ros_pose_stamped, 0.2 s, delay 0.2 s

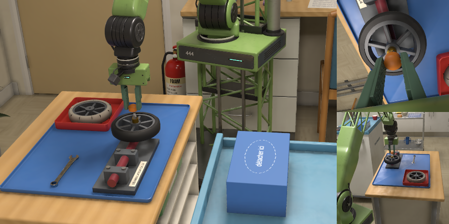R 827 103 879, 1 1 -100, 30 -95 -1, 27. Base. Camera 2039 1010 1600, -75 -49 -44, -52 85 -6
pose: {position: {x: 0.8269, y: 0.1031, z: 0.8792}, orientation: {x: -0.988, y: -0.152, z: -0.004, w: 0.005}}
gripper: {position: 0.0267}
base: {forward: 0.0000, left: 0.0000, turn_left: 0.000}

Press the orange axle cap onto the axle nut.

pose: {position: {x: 0.8242, y: 0.1044, z: 0.8763}, orientation: {x: -0.988, y: -0.153, z: -0.002, w: 0.005}}
gripper: {position: 0.0000}
base: {forward: -0.0001, left: 0.0000, turn_left: -0.001}
